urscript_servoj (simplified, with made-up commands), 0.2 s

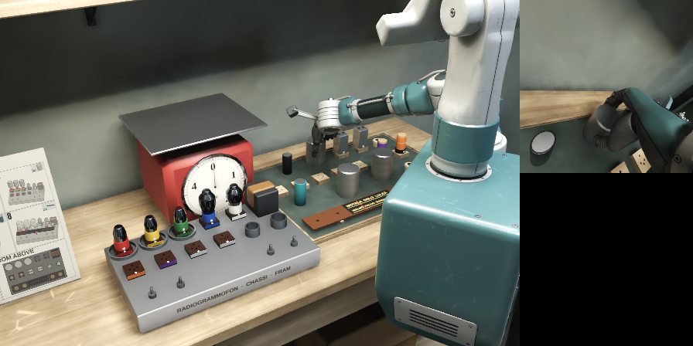R joints 86 76 -109 75 36 -51 104, 556 -646 74, 27 -16 -95, 32 -92 24, 54, tips 15 12 124, 23 82 125, 6 81 125, -10 40 64, -21 39 58. Torso joints 729. Base. Camera -49 640 779, 46 -74 -49, -86 -52 -3
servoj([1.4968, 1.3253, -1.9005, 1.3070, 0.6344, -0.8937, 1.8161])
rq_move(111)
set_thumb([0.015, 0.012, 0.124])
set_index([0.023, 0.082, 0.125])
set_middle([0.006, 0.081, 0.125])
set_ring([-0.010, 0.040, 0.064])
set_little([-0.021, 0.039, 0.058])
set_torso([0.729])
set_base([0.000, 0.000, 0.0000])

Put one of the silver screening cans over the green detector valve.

servoj([1.5000, 1.3264, -1.8984, 1.3111, 0.6348, -0.8990, 1.8135])
rq_move(151)
set_thumb([0.015, 0.026, 0.123])
set_index([0.023, 0.075, 0.125])
set_middle([0.006, 0.073, 0.124])
set_ring([-0.010, 0.040, 0.061])
set_little([-0.020, 0.039, 0.055])
